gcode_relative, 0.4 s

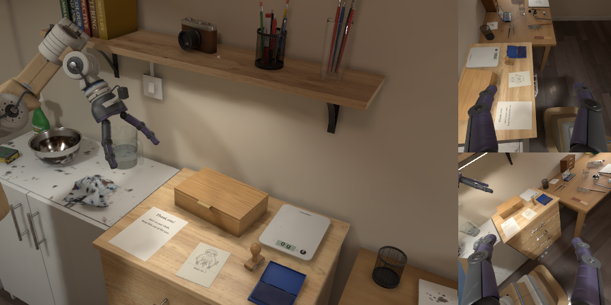R 336 -22 380, 35 77 -54, 74 -58 -35, 126, tips 0 -74 146, 0 74 147. L 335 395 377, 65 -6 -76, -3 -100 5, 126, tips 0 75 146, 0 -74 147. Camera 935 -263 889, -40 76 -51, 88 48 3

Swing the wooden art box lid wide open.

T1 G91 G1 X-0.6 Y-0.1 Z-6.4
T2 G91 G1 X0.0 Y0.5 Z-6.9
